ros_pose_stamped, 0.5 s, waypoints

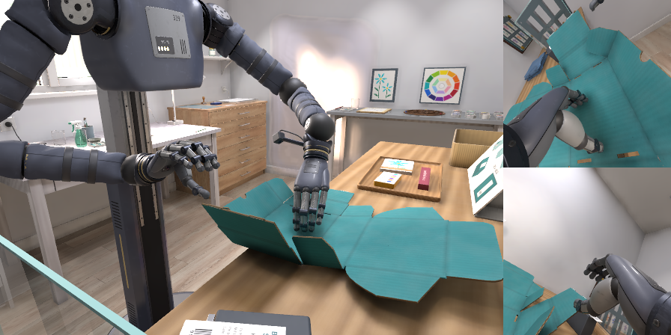R 376 -177 1006, 92 -9 -39, 38 -4 92, 52, tips 16 13 125, 21 80 125, 4 80 125, -12 81 122, -27 83 109. L 479 38 866, 1 -1 -100, -24 97 -1, 87, tips 15 4 125, 21 -98 126, 3 -99 124, -12 -99 122, -28 -100 105. Base. Camera 755 -584 1195, -54 79 -29, 83 56 -2
right_pose: {position: {x: 0.3761, y: -0.1774, z: 1.0055}, orientation: {x: 0.617, y: 0.559, z: 0.371, w: 0.412}}
right_gripper: {position: 0.0524}
right_thumb: {thumb_x: 0.0163, thumb_y: 0.0128, thumb_z: 0.1247}
right_index: {index_x: 0.0215, index_y: 0.0804, index_z: 0.1255}
right_middle: {middle_x: 0.0041, middle_y: 0.0800, middle_z: 0.1252}
right_ring: {ring_x: -0.0125, ring_y: 0.0810, ring_z: 0.1219}
right_little: {little_x: -0.0273, little_y: 0.0825, little_z: 0.1089}
left_pose: {position: {x: 0.4786, y: 0.0381, z: 0.8662}, orientation: {x: -0.122, y: 0.993, z: -0.003, w: 0.004}}
left_gripper: {position: 0.0870}
left_thumb: {thumb_x: 0.0145, thumb_y: 0.0036, thumb_z: 0.1246}
left_index: {index_x: 0.0209, index_y: -0.0977, index_z: 0.1261}
left_middle: {middle_x: 0.0031, middle_y: -0.0990, middle_z: 0.1245}
left_ring: {ring_x: -0.0125, ring_y: -0.0986, ring_z: 0.1217}
left_little: {little_x: -0.0277, little_y: -0.0996, little_z: 0.1048}
base: {forward: 0.0000, left: 0.0000, turn_left: 0.000}

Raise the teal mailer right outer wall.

right_pose: {position: {x: 0.3982, y: -0.1190, z: 1.0103}, orientation: {x: 0.649, y: 0.632, z: 0.295, w: 0.304}}
right_gripper: {position: 0.0522}
right_thumb: {thumb_x: 0.0153, thumb_y: 0.0129, thumb_z: 0.1247}
right_index: {index_x: 0.0215, index_y: 0.0806, index_z: 0.1247}
right_middle: {middle_x: 0.0041, middle_y: 0.0801, middle_z: 0.1252}
right_ring: {ring_x: -0.0124, ring_y: 0.0804, ring_z: 0.1219}
right_little: {little_x: -0.0273, little_y: 0.0826, little_z: 0.1089}
left_pose: {position: {x: 0.4765, y: 0.0417, z: 0.8839}, orientation: {x: -0.121, y: 0.993, z: 0.002, w: -0.002}}
left_gripper: {position: 0.0881}
left_thumb: {thumb_x: 0.0154, thumb_y: 0.0052, thumb_z: 0.1247}
left_index: {index_x: 0.0209, index_y: -0.0981, index_z: 0.1250}
left_middle: {middle_x: 0.0037, middle_y: -0.0982, middle_z: 0.1256}
left_ring: {ring_x: -0.0124, ring_y: -0.0988, ring_z: 0.1217}
left_little: {little_x: -0.0275, little_y: -0.0991, little_z: 0.1055}
base: {forward: 0.0000, left: 0.0000, turn_left: -0.001}
